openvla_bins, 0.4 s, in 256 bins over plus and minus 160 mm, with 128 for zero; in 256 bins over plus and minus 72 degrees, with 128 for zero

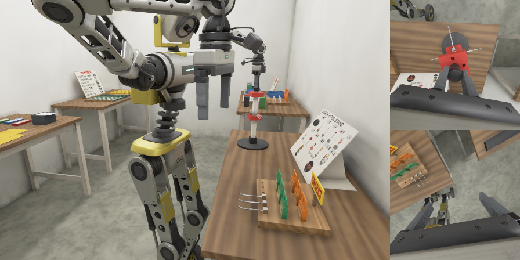R 44 -49 509, 1 95 31, -46 28 -84, 110. L 368 -265 1379, 1 95 31, 41 -29 86, 30. Base. Camera 1277, -1 -95 -31

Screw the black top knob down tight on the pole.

128 128 128 128 128 128 255 128 128 127 129 201 152 57 128 128 128
